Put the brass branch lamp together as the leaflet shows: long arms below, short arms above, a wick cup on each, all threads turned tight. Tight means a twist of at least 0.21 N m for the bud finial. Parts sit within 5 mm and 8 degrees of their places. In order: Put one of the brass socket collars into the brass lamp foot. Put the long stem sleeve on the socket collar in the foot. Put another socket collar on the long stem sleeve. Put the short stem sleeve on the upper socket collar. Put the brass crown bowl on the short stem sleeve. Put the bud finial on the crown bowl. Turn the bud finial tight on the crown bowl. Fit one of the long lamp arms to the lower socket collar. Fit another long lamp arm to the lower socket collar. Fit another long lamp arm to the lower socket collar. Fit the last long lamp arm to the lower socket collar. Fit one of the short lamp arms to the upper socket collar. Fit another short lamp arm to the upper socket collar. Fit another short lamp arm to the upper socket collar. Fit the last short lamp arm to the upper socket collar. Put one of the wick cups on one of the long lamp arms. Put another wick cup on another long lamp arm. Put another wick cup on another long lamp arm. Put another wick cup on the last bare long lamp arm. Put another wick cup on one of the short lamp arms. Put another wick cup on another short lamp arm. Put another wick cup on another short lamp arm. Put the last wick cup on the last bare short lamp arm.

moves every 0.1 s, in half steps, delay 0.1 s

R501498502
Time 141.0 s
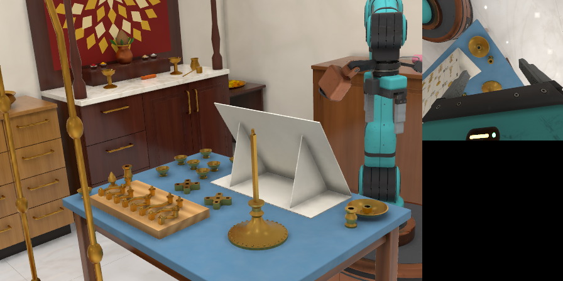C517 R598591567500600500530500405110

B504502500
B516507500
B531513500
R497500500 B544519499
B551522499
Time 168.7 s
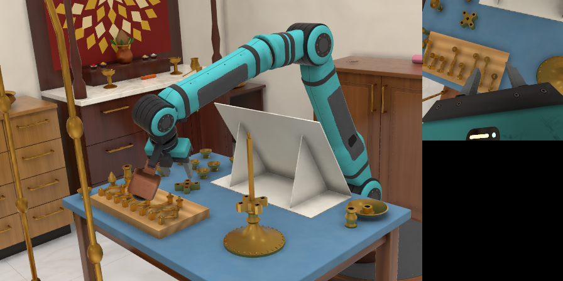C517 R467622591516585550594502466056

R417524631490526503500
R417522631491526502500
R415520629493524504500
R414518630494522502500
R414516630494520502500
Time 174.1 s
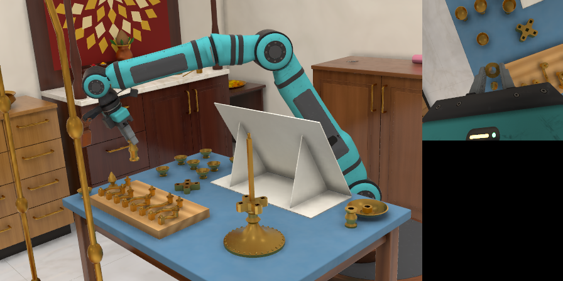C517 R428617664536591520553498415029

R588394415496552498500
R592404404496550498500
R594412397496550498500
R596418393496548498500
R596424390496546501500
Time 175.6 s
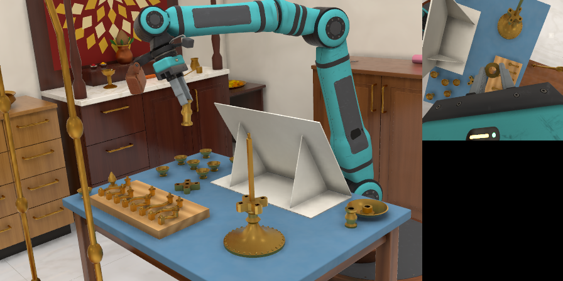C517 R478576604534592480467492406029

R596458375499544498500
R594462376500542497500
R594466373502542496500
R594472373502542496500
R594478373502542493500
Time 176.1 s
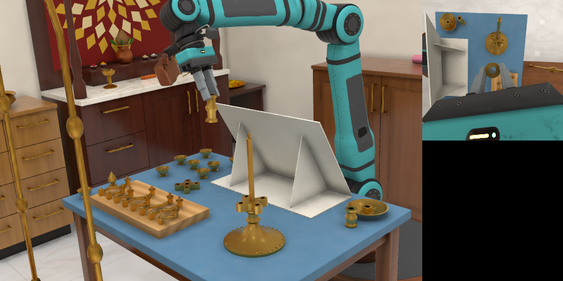C517 R496569580529592472442493419029

R593484377502540493500
R583492388502536490500
R572496403502532490500
R555500425501524492500
R538500449500518494500
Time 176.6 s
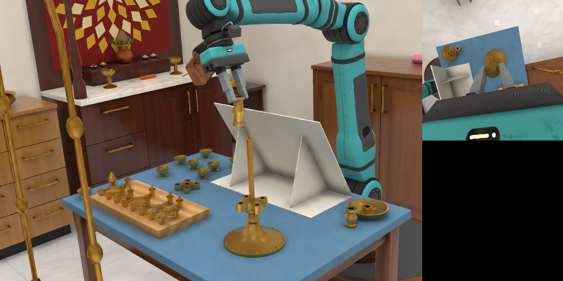C517 R511566558526591467423498436029

R522500471
hold
hold
hold
hold
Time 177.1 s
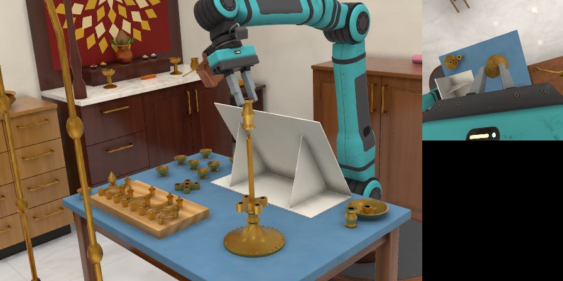C517 R515567553525590466420500440029

hold
hold
hold
hold
R501496507
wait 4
R501508502
R504520502
R504530502497500500500
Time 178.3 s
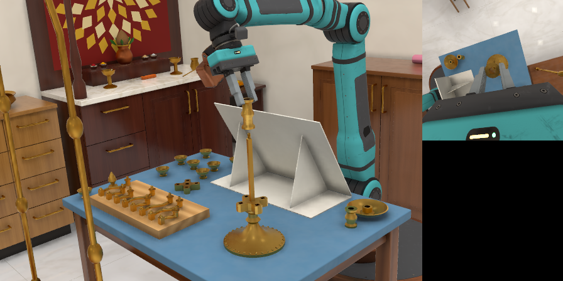C517 R515567553525590466420500440029

R504534502
R503532503
R500528503
R500520503
hold
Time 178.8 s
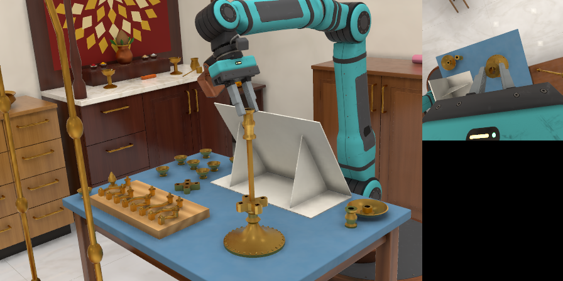C517 R515573553525590465420499440029

hold
R503496503
hold
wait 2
R501526502
R500558503
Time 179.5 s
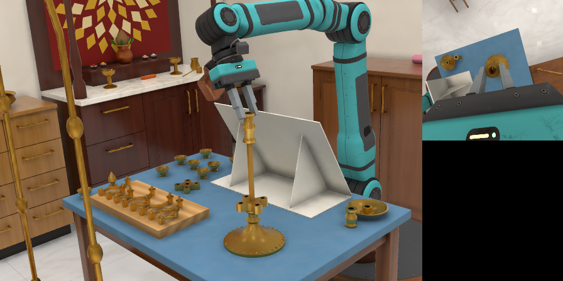C517 R515575553525590465420499440029

R500594503
R501612504
R503620503
R503622503
R503614503
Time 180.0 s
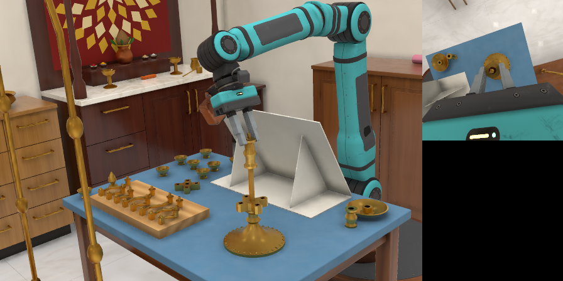C517 R515594553525590464420499440029

R503602503
R501578504
R501556504
R501538504
R501526502
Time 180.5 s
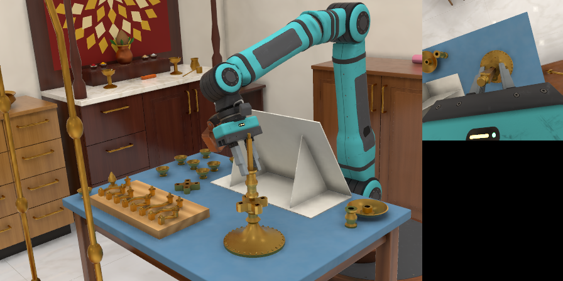C517 R515611553525590465420499440029

hold
R501506502
hold
hold
R501502502501500502510
hold
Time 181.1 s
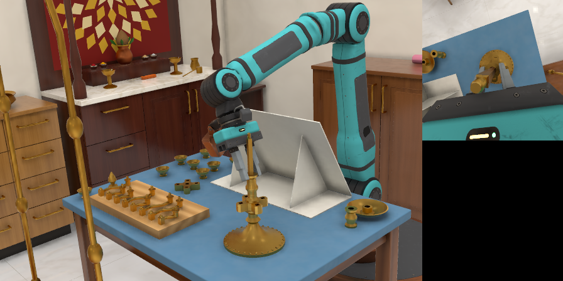C517 R515614553525590464420499440029

hold
R501498502500500500500
hold
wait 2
R488480520501502502500
R474468540505504503507
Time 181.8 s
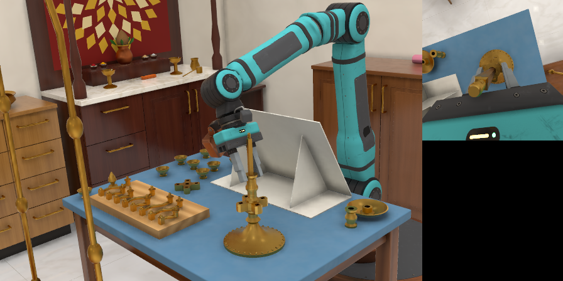C517 R515614553525590465420499440039

R454476573512510508500
R436498598522516513500
R426526617528520518500
R420542628532524520500
R420554635536526522500
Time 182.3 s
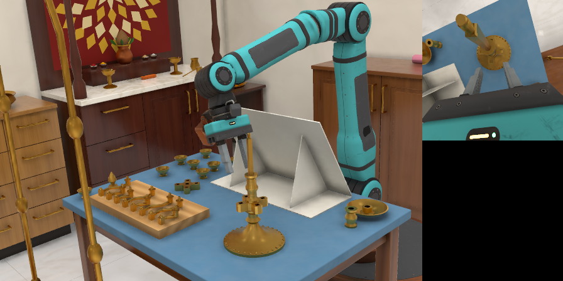C517 R507613566518594471416500446046

R420560638538528523500
R421564640541528523500
R424566640542530522500
R427566640542530519500
R429566639543532516500
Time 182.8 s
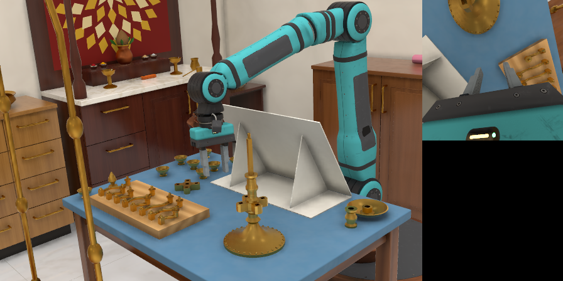C517 R492624591502600493408499461046

R430564640543532514500
R431562642542534512500
R431558642542534509500
R434552639541536508500
R441546626537534503500
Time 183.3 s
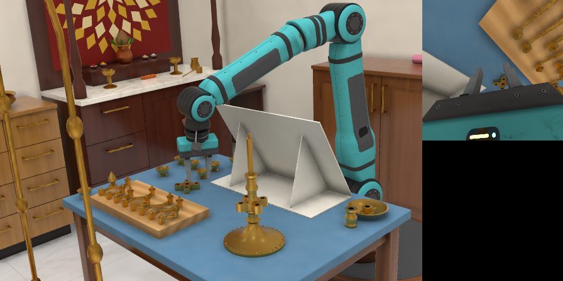C517 R479636617495598519402499481046

R450538608533530501500
R462528582524524501500
R474518559518516500500
R484510534
R494504518
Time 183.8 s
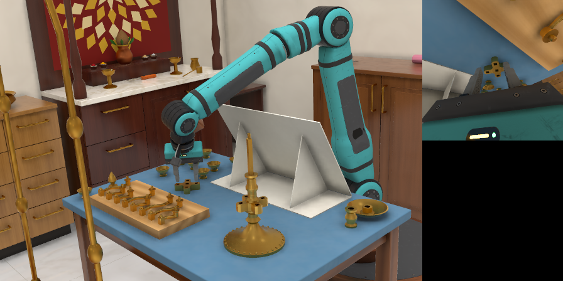C517 R469643636500592538400500500046

hold
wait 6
R502498499
hold
hold
R502520509
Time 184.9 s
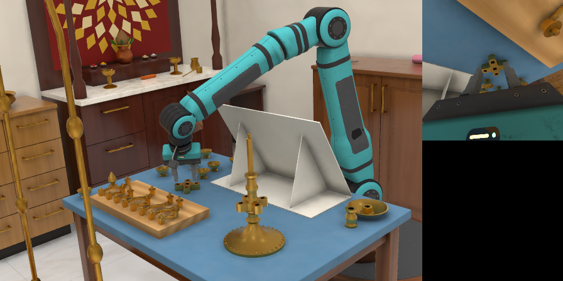C517 R468644638500591541400500501046

R501542517
R502556524
R501556526
R502544521
R503534516
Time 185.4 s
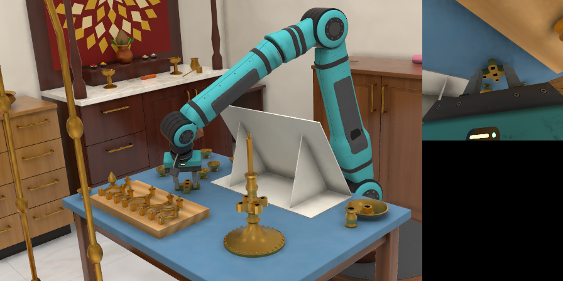C517 R468652642501591541400500501046

hold
R501508504
hold
hold
R501498502500500500460
R501498502500500500460
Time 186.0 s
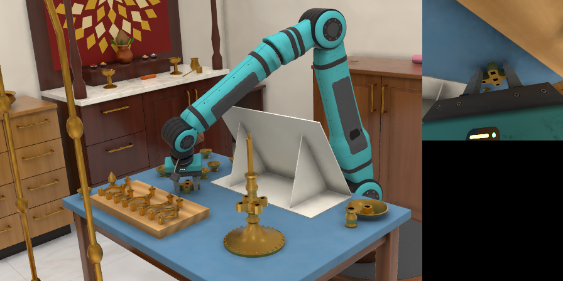C517 R468656643500591541400500501046

R501498502500500500460
R501498502500500500479
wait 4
R503472495
R508448488
R518426466500496500500
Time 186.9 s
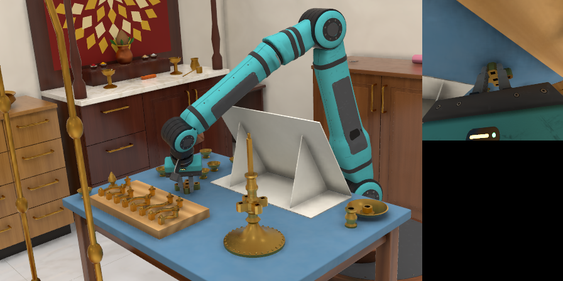C517 R468656643501591541400500501020

R530416443501492502500
R540412417503488500500
R548408399503488500500
R555404388502486499500
R558402383502486499500
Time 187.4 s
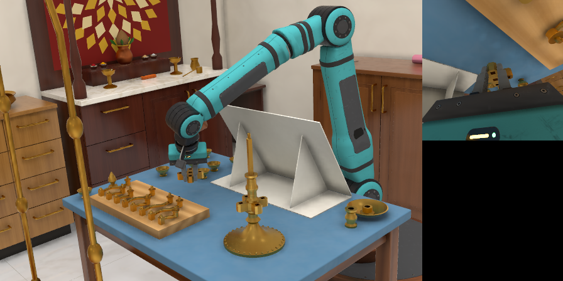C517 R473643634499591541400500498020

R561402383500484500500
R559400384500486500500
R559400384499486498500
R561398386499486498500
R561398386499486498500
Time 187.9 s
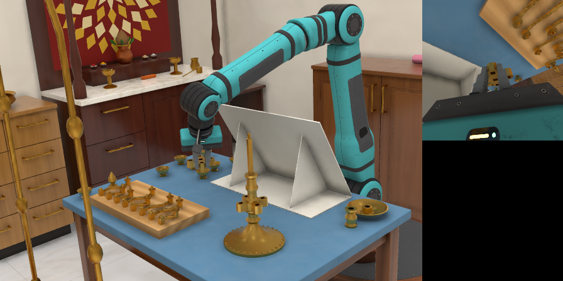C517 R484623610495591541401500487020

R562396387500486500500
R562394390500486500500
R563394392500486500500
R566392395499486498500
R567390396497488500500
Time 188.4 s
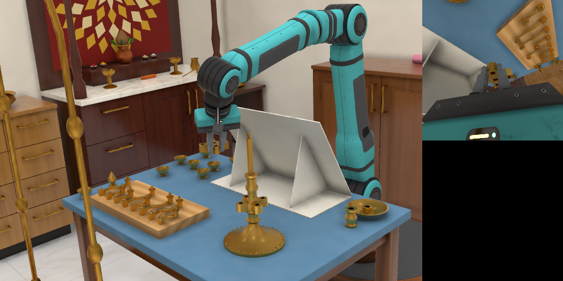C517 R495604589491591541402500478020

R567390396497488500500
R567394394497488500500
R568406388497486500500
R568420382499486498500
R561448386500488500500
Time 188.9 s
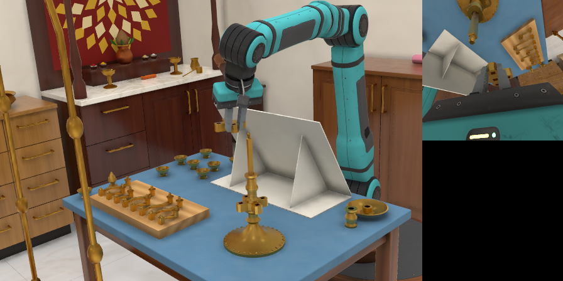C517 R507585568488592538404500470020

R552474394502490499500
R535494418503492500500
R525504442
R513504468
hold
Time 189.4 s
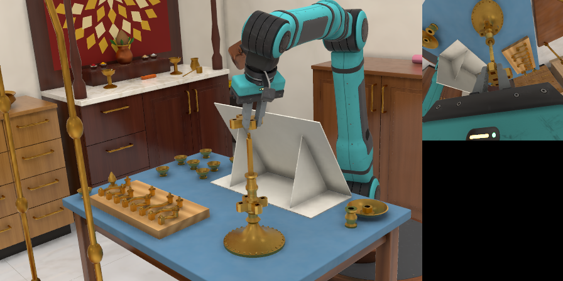C517 R516580549486591538407500464020

hold
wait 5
R503494503
R501494504
R502494506
hold
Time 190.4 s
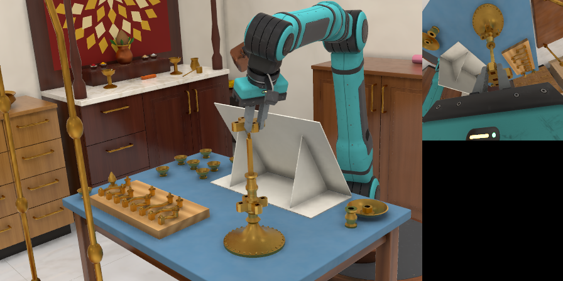C517 R517580547485591538407500464020

hold
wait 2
R501506502501498502500
R503516500504498502500
R503528500
R503532500
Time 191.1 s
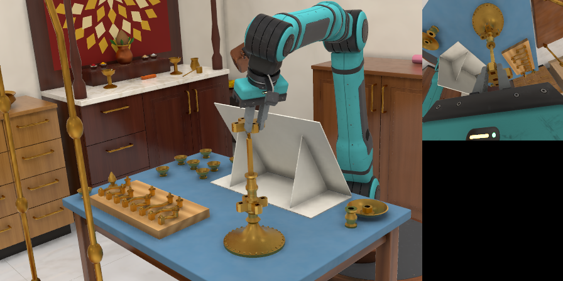C517 R517581548485591538407500463020

R501532502
R501526502
R501516502
R501506502
hold
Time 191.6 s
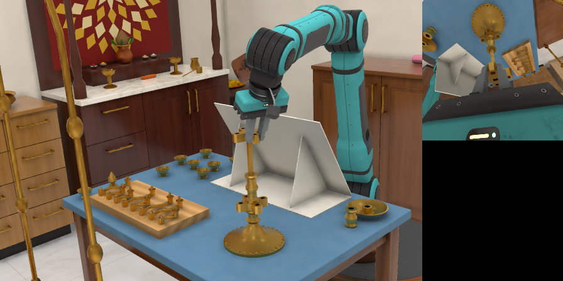C517 R517588547485591539407500463020

hold
hold
R503528500
R503560500
R503590500
R503598500
